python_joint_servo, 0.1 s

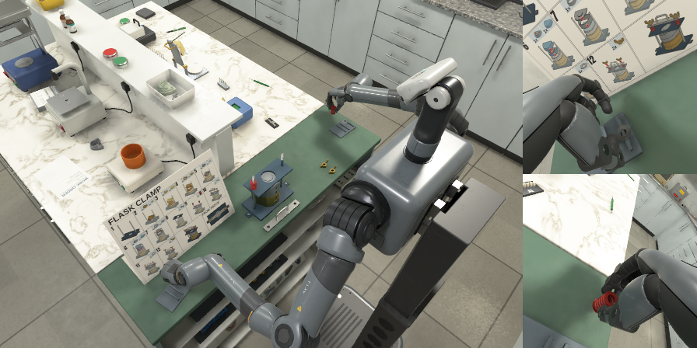R joints 27 57 -40 63 61 -32 13, 631 -511 953, 0 0 -100, 100 -8 0, 15, tips 16 32 123, 25 64 125, 6 62 124, -13 40 58. L joints -20 51 -3 99 34 -40 25, 447 511 944, 0 0 -100, -98 -21 0, 17, tips 17 -23 107, 26 -70 109, 6 -44 75, -13 -40 67. Torso joints 868. Base. Camera -144 700 2180, 46 -44 -78, -69 -72 0
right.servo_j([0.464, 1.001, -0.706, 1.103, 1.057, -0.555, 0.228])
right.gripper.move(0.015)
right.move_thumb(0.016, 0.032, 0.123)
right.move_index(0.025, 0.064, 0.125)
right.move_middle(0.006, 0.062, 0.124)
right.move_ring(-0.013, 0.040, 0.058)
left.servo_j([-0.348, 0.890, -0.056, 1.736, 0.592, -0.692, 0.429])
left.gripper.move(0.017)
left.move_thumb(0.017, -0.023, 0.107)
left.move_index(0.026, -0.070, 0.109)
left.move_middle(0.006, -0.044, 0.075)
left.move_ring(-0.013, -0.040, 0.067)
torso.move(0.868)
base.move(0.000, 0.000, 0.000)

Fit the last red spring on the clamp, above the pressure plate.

right.servo_j([0.385, 1.068, -0.669, 1.322, 0.914, -0.619, 0.420])
right.gripper.move(0.000)
right.move_thumb(0.017, 0.043, 0.120)
right.move_index(0.024, 0.057, 0.123)
right.move_middle(0.006, 0.059, 0.123)
right.move_ring(-0.013, 0.041, 0.057)
left.servo_j([-0.347, 0.891, -0.057, 1.734, 0.594, -0.691, 0.428])
left.move_index(0.026, -0.069, 0.109)
left.move_ring(-0.013, -0.040, 0.066)
